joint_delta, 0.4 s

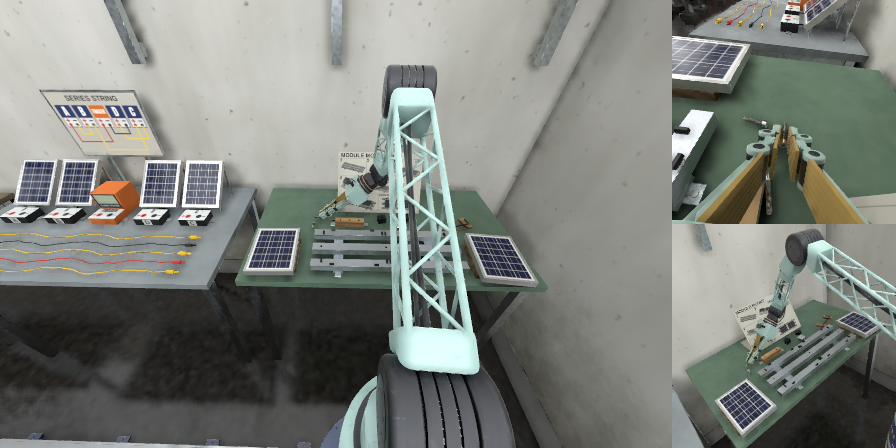R joints 44 62 86 62 58 40, 826 -415 861, 48 58 -65, 76 -65 -3, 12. Torso joints 166. Base. Camera 45 156 1605, 59 -49 -64, -64 -77 0

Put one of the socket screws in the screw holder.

R437458423167503823496 B500500500
